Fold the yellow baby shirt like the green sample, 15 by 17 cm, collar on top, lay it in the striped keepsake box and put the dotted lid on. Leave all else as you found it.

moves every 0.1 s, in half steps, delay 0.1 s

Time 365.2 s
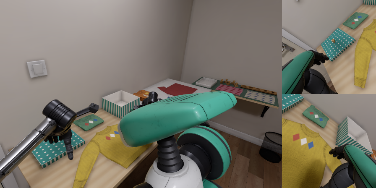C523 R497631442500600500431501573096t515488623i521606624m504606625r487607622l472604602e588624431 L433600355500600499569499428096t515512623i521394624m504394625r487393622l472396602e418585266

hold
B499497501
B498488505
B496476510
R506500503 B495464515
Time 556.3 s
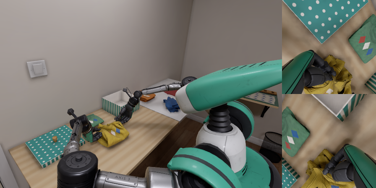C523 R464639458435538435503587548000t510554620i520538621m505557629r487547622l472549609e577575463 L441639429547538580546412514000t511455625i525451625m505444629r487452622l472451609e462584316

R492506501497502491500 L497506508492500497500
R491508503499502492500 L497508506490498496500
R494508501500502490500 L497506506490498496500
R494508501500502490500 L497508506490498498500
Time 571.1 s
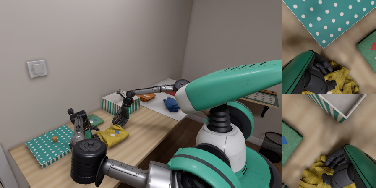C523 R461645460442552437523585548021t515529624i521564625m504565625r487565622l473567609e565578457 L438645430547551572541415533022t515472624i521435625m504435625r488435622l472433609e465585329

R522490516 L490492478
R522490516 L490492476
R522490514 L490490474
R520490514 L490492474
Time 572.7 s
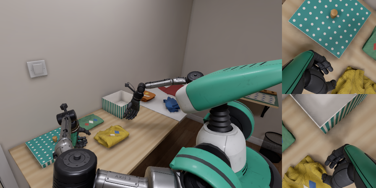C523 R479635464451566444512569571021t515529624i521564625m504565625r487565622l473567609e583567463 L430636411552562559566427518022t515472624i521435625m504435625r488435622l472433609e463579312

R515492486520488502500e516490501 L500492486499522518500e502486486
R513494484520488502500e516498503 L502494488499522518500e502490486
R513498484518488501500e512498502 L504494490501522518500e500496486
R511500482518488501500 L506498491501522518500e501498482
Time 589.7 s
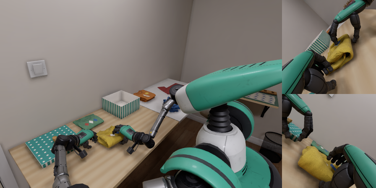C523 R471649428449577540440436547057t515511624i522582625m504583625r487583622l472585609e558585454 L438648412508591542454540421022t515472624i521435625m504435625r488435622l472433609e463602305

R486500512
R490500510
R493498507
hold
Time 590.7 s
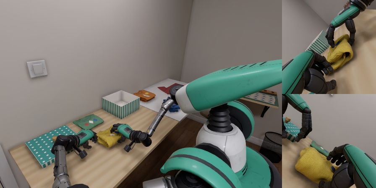C523 R467650431450577540440436547055t515512624i521582625m504582625r487582622l473584610e558586454 L438649411508591542454540421022t515472624i521435625m504435625r488435622l472433609e463602304

R502504500492500490500t500504500i500496500m500495500r500496500l500496500
R500504498490500488500t500510499i500495500m500497500r500494500l500494500
R500502500490500486500t500501500i500498500r500498500l500499500
R500502500490500486500t500506499i500496499m500497499r500496500l500496500e504486503
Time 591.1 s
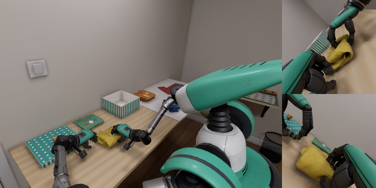C523 R468651431455582535436443551041t515519624i521575625m504575625r487576622l473578610e559585454 L438649412508591542454540421022t515472624i521435625m504435625r488435622l472433609e463602304

R500502502490500486500t500497500i500501500m500499500r500501500l500501500
R498502502490500486500
R498500502490500488500
R498502502490500488500m500501500
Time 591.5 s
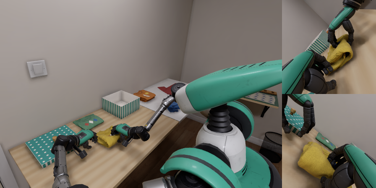C523 R468652431462588530431452554037t515521624i521573625m504574625r487574622l473576610e560583455 L438649411508591542454540421022t515472624i521435625m504435625r488435622l472433609e463602304

R498502502490500488500
R498500502492500488500
R498500502492500490500
R498500502492500490500e502490500
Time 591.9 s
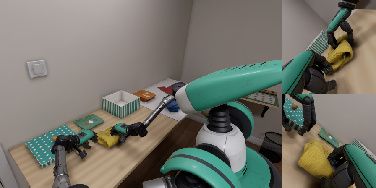C523 R467653431471593523427463558041t515519624i521575625m504575625r487575622l473577610e561582455 L438649411508591542454540421022t515472624i521435625m504435625r488435622l472433609e463602304

R498502502492500490500
R498502502494498491500
R498502502494500491500
R498500502494500491500
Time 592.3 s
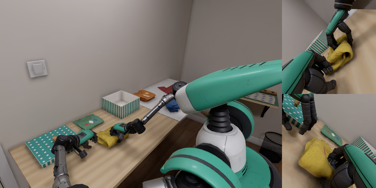C523 R467653431477596517425471559041t515519624i521575625m504575625r487575622l473577610e561581455 L438649411508591542454540421022t515472624i521435625m504435625r488435622l472433609e463602304

R498500500494500491500
R498500500495500493500
R498500500497500495500
R500500500496500497500
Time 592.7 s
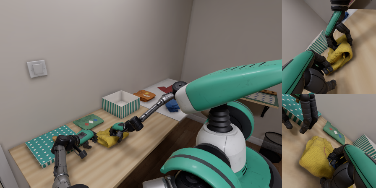C523 R467654431483598513423479561041t515519624i521575625m504575625r487575622l473577610e561581455 L438649412508591542454540421022t515472624i521435625m504435625r488435622l472433609e463602304

hold
hold
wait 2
R500502500500500498500
R500504502499500496500
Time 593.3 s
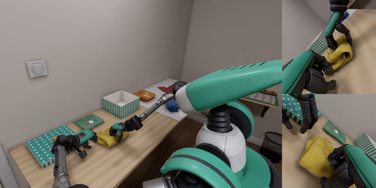C523 R467654431485598512423481561041t515519624i521575625m504575625r487575622l473577610e561581455 L438649412508591542454540421022t515472624i521435625m504435625r488435622l472433609e463602304

R498506502495500493500
R498506502494500491500
R498508500494498491500
R498508500493498493500
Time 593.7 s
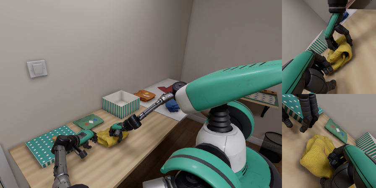C523 R467655431489599509422486561041t515519624i521575625m504575625r487575622l473577610e561581455 L438648411508591542454540421022t515472624i521435625m504435625r488435622l472433609e463602304

R500506500495500495500t500500501
Ri500499500
hold
hold
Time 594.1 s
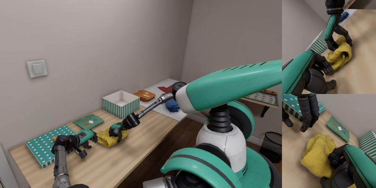C523 R467655431492600506422490561041t515519625i521575625m504575625r487575622l473577610e560581455 L438649411508591542454540421022t515472624i521435625m504435625r488435622l472433609e463602304

hold
Rm501500501
Rt501499500
Ri501500501
hold
R500506500t500506500i500495500m500495500r500494500l500496500
R498506502502500500500i500493500
R496506501502500502500i500493500m500495500r500494500
R498506502502500502500t500505500i500493500m500495500r500494500l500496500
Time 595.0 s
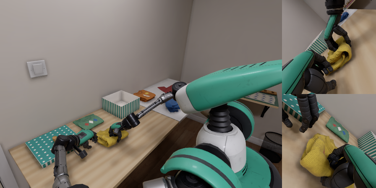C523 R466655432491599507422489561033t515523625i521571626m504571625r487570622l472574610e560581455 L438649411508591542454540421022t515472624i521435625m504435625r488435622l472433609e463602304

R497508504502500502500t500506499i500492499m500495500r500494500l500496500
R497508504504500503500i500492499m500495500r500494500l500496500
R497506504504500503500t500506500i500492500m500495500r500494499l500495500
R498506502502500502500i500493500m500495500r500494499l500495500
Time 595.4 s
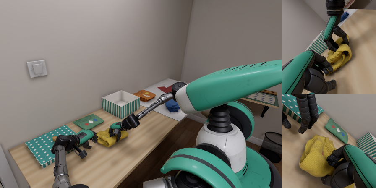C523 R465655433489599509422486561023t515527624i521564626m504566625r487563622l472570610e560582455 L438648411508591542454540421022t515472624i521435625m504435625r488435622l472433609e463602304

R497508504502500502500t500505500i500492499m500495500r500494500l500494500
R497508504502500502500t500507499i500491499m500495500r500495500l500494500
R495508503503500505500t500508499i500492499m500495500r500495500l500494500
R495508503i499492499m500495500r500494500l500494500
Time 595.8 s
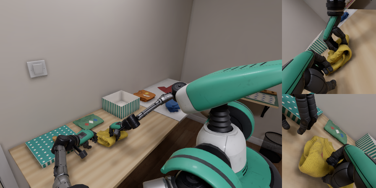C523 R464655433487599511422483561015t514530625i522558626m504561626r487557622l472562610e560582455 L438648411508591542454540421022t515472624i521435625m504435625r488435622l472433609e463602304

R497508504502500502500t501502499i499498499m500495500r500494500l500494500
R495508505504500503500m500494500r500494500l500494500
Rm500494499r500494499l500494500
R497506504m500494499l500494499
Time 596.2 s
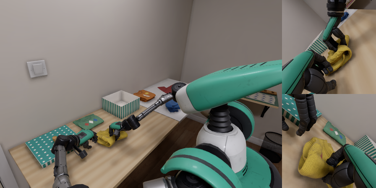C523 R463654434484598513423479560012t514528625i521556626m504555626r487551622l472555610e560583455 L438648411508591542454540421022t515472624i521435625m504435625r488435622l472433609e463602304

R500506502m500494500l500495499
R500506502500500502500t502519495i500491497m500495498r501500500l501499500
Rt504535486i499482493m501491495l501500500
Rt506546476i498476488m501487492r500499500
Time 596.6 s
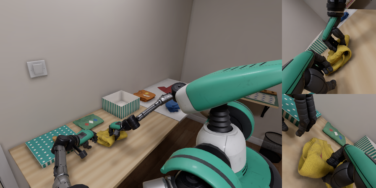C523 R463654434483598513423479560007t515532624i521554625m504553626r487548622l472550609e560583455 L438648411508591542454540421022t515472624i521435625m504435625r488435622l472433609e463602304

Rl500499500
hold
Rt506542477i497476488m504486493l500499500
Rt506542477i497475488
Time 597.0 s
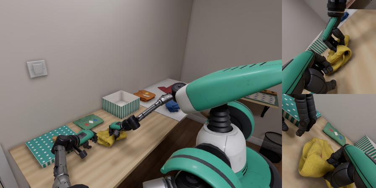C523 R463654434483598513423478560004t515535624i522553625m501553625r487548622l473550609e560583455 L438648411508591542454540421022t515472624i521435625m504435625r488435622l472433609e463602304

Rm503485493
Rm501484492
Rt505542477
Ri497474487
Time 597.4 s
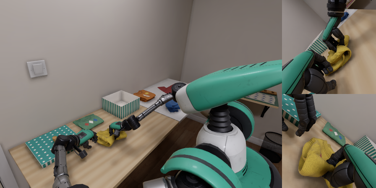C523 R463654434483598513423478560003t515535624i522553626m504554626r487548622l473549609e560583455 L438648411508591542454540421022t515472624i521435625m504435625r488435622l472433609e463602304

Rt506543476m504484492
hold
Ri497473486
Rm504484492
hold
Rt506543476
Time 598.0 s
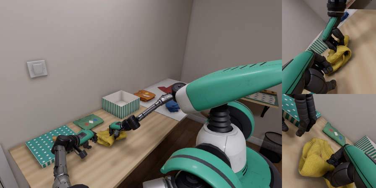C523 R463654434483598513423478560003t516536624i522553626m504553627r487548622l473549609e560583455 L438648411508591542454540421022t515472624i521435625m504435625r488435622l472433609e463602304

Rm500482491
R500508500
hold
hold
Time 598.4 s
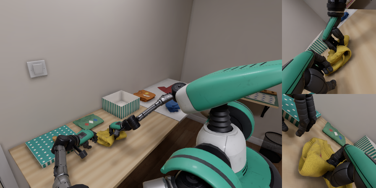C523 R463654434483598513423478560003t516536624i522553626m504553627r487548622l473549609e560583455 L438648411508591542454540421022t515472624i521435625m504435625r488435622l472433609e463602304

hold
R500502502
R502502502500500500500
R502500502502500502500i496472486
R502496502
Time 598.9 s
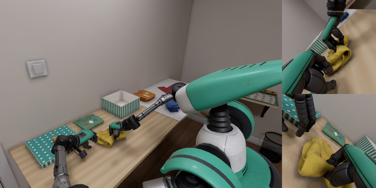C523 R463654434483598513423478560003t516536624i522553626m503553627r487548622l473549609e560583455 L438649411508591542454540421022t515472624i521435625m504435625r488435622l472433609e463602304

R502490502504500503500
R502486502503500505500t506544475
R502484502505502507500
R500482502505502507500
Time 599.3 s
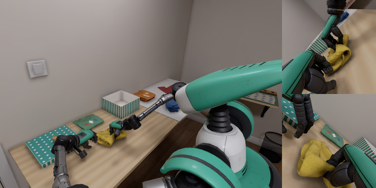C523 R463652435480597516424475559002t516536624i522553626m503553627r487548622l473549609e561582455 L438649412508591542454540421022t515472624i521435625m504435625r488435622l472433609e463602304

R500482502505500505500
R500482502503500505500m502482490
R502480502503500505500 L500500500
R502480502505500507500
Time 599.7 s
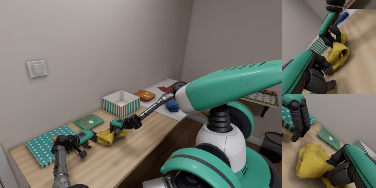C523 R463648435476595519425470559002t516536624i522553627m503553627r487548622l473549609e561581456 L438648411508591542454540421022t515472624i521435625m504435625r488435622l472433609e463602304

R501478504507500507500
R501476504507500507500e504486501
R499474504506500509500e504484501
R501474504506500509500
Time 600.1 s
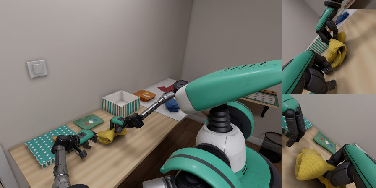C523 R463643436471593523427463557002t516536624i522553627m504553627r487548622l473549609e563579456 L438649412508591542454540421022t515472624i521435625m504435625r488435622l472433609e463602304

R501474504507500507500
R501474506505500507500
R499476504505500507500
R499478504507500507500
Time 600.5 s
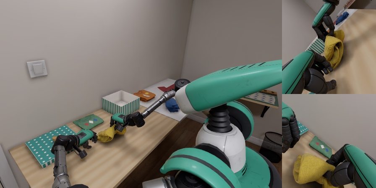C523 R463639437467590527429457556002t516536624i522553627m504553628r487548622l473549609e564577457 L438649412508591542454540421022t515472624i521435625m504435625r488435622l472433609e463602304

R499480504505500507500
R501484504503500507500
R501488504503500505500
R500492502
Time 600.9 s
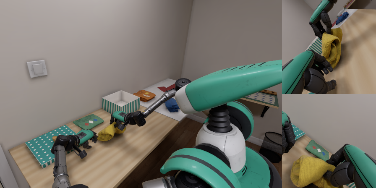C523 R462635438462587530431451554002t516537624i522554627m504553628r487548622l473549609e565577457 L437649412508591542454540421022t515472624i521435625m504435625r488435622l472433609e463602304

R500496500
hold
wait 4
R500496500 L498496498498498500500t500502500i500497500m500498500r500497500l500497500
R500492500502500502500 L499494496496496499500t500508500i500492500m500493500r500492500l500491500
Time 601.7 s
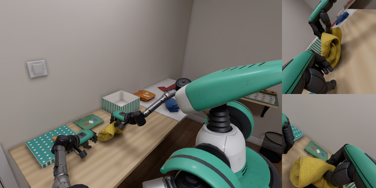C523 R462634439461587531431451553002t516537624i522554627m504553628r487548622l473549609e565576457 L438649412508591542454540421022t515472624i521435625m504435625r488435622l472433609e463602304

R502486500 L495488493496494499500t500512500i500487500m500488500r500489500l500487500
R502482500502500502500e502488498 L494484491494490499500r500490500
R502476502502500502500e504484499 L492480488492488497500
R501474504501500504500 L490478488492486497500
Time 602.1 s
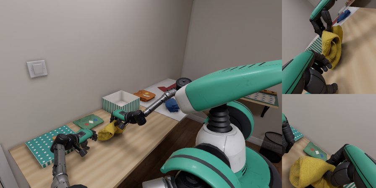C523 R462632439461586531432450553002t516537624i522554627m504553628r487548622l473549609e566575457 L437647411507591540457539419040t515480624i521426626m504426625r488426622l472423609e463600303

R503472505501500504500 L488478486490484496500
R503468505503500505500 L486476485489484496500
R503466505 L487472483489484496500
R501466504503500505500 L487472483490482496500
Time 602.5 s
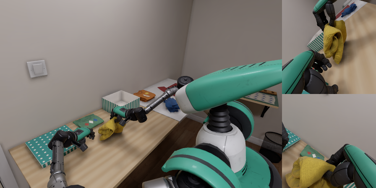C523 R462626440458585533433447552002t516537624i522554627m504553628r487548622l473549609e568573458 L434642407505594533468533411047t515484624i521422625m504422625r488422622l472420609e463596300

R501466506503502505500e510484502 L486474485492482497500
R503466507503502505500e508482499 L486476485492484497500
R503468507 L486476487492486497500
R503472507502500502500 L484476487492484497500
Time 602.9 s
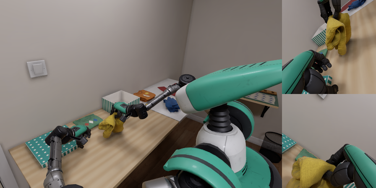C523 R463619441456583535435444551002t516537624i522554627m503553628r487548622l473549609e569570458 L431637404504596528480528406047t515484624i521422625m504422625r488422622l472420609e463592297

R501474506502500502500 L482476489490484498500
R503474509504500503500 L480474488492484499500
R503474509504500503500 L480474488492482499500
R504474511502500502500 L478472488492480499500
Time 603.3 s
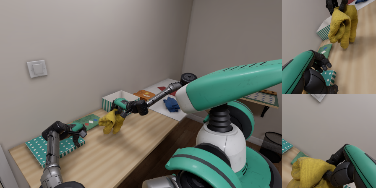C523 R463613443455581536436442551002t516537624i522554627m503553628r487548622l473549609e571568459 L427632402503597522492522403047t515484624i521422625m504422625r488422622l472420609e463588296

R504472513501500504500 L475470490490480498500
R503472515e515488505 L473470489490482498500
R503472515502500502500e516484503 L473470491492480499500e501472504
R503470517502500502500 L471472491492480499500
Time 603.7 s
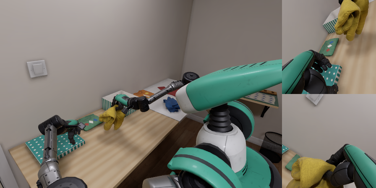C523 R463608445453580537437440550002t516537624i522554627m503553628r487548622l473549609e574567459 L421627399501599516506516401047t515484624i521422625m504422625r488422622l472420609e463583296

R505472517502500502500 L471470491492480499500
R505470519502500502500 L471470491492480499500
R505474517502500502500 L471472491492482501500
R505474517502500502500 L471474491492482501500
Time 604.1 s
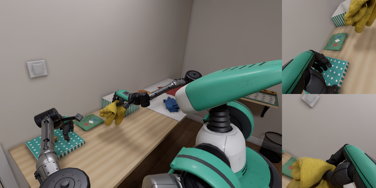C523 R464602449452579538438439549002t516537624i522554627m503553628r487548622l473549609e577565460 L415621397501599511520511403047t515484624i521422625m504422625r488422622l472420609e463578298

R503476517502500502500 L473476493492482499500
R503474517502500502500 L475476494492482499500
R505476517502500502500e514488500 L477476494494484499500
R505478515502500502500 L479478494494486501500
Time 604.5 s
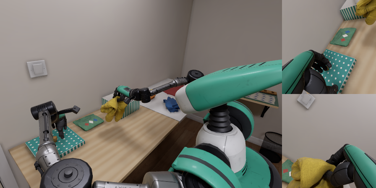C523 R465597453451578539439437548002t516537624i522554627m503554628r487548622l473549609e580564461 L409616395500600505533505406047t515484624i521422625m504422625r488422622l472420609e463575301

R504482513 L481482495494488501500
R502484511i496471485 L483484495494490499500
R502486511502500502500 L484486497496490499500
R503488509 L488488498498492500500
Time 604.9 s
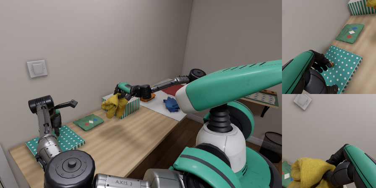C523 R465593456450577539440436548002t516537624i522554627m503554628r487548622l473549609e583562461 L405612394500600501541501409047t515484624i521422625m504422625r488422622l472420609e464572305

R501492504 L492492499
R502494502 L496494499498498500500
hold
hold
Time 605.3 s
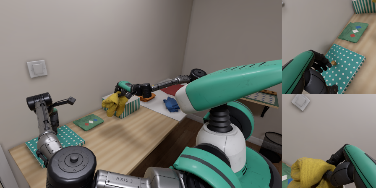C523 R466592457449576540440435547002t516537624i522554627m503554628r487548622l473549609e584562461 L403610394501600500545499411047t515484624i521422625m504422625r488422622l472420609e464571307

hold
hold
hold
hold
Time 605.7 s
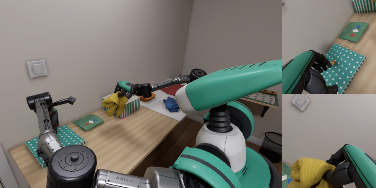C523 R466592457449576540440435548002t516537624i522554627m503554628r487548622l473549609e584562461 L403610394501600499545499411047t515484624i521422625m504422625r488422622l472420609e464571307

hold
hold
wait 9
B504500500
B511500500
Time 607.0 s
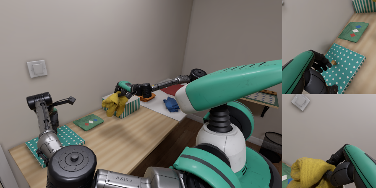C523 R466592457449576540440435548002t516537624i522554627m503554628r487548622l473549609e584562461 L403610394501600499545499411047t515484624i521422625m504422625r488422622l472420609e464571307

B519500500
B525500500
B529500500
L498500500 B531500499
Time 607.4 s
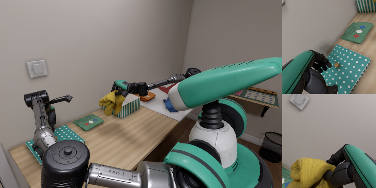C523 R459592462449576540440435548002t516537624i522554627m503554628r487548622l473549609e578562466 L396610399501600499545499411047t515484624i521422625m504422625r488422622l472420609e459571311

B530500499
B526500500
B519500500
B512500500
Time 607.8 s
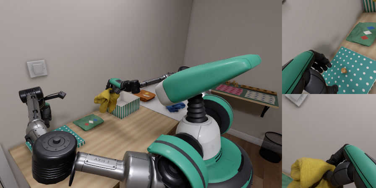C523 R450592470449577540440436548002t516537624i522554627m503554628r487548622l473549609e569562473 L387611407501600499545499411047t515484624i521422625m504422625r488422622l472420609e449571319

hold
hold
hold
hold
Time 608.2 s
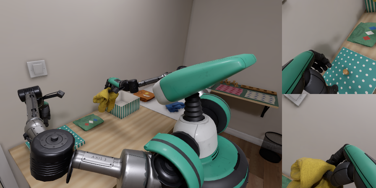C523 R449592471449576540440435548002t516537624i522554627m503554628r487548622l473549609e567562475 L386610407501600499545499411047t515484624i521422625m504422625r488422622l472420609e447571321

hold
hold
hold
hold
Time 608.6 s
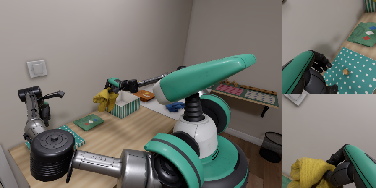C523 R449592471449576540440435548002t516537624i522554627m503554628r487548622l473549609e567562475 L385610408501600499545499411047t515484624i521422625m504422625r488422622l472420609e447571321

hold
hold
R501496504
R503494509
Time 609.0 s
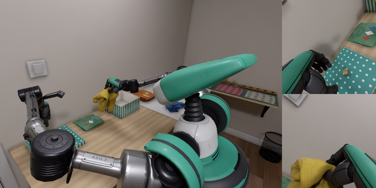C523 R449592471449576540440435548002t516537624i522554627m503554628r487548622l473549609e567562475 L386610408501600499545499411047t515484624i521422625m504422625r488422622l472420609e447571321

R503490517
R502488525
R503484531
R504484535
